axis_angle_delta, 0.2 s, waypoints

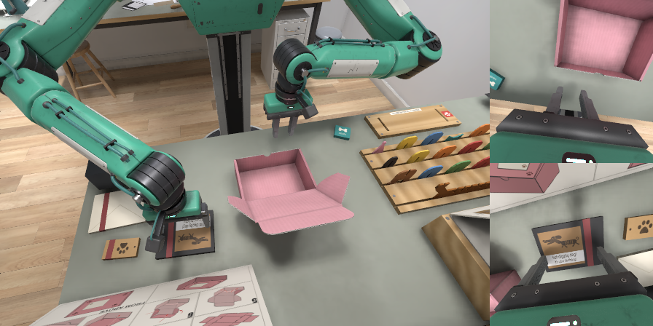R 643 -223 39, 0 -1 -100, -6 -100 1, 100. L 448 75 104, 1 0 -100, 0 -100 0, 34. Base. Camera 881 -108 579, -59 10 -80, 19 98 -2

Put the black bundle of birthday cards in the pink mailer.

right position: 0.9 -0.3 -1.0; rotation: -0.38 -0.55 0.74 0.1
left position: -0.7 -0.2 0.0; rotation: 0.30 0.95 0.00 0.8
base: 0.0 0.0 0.0
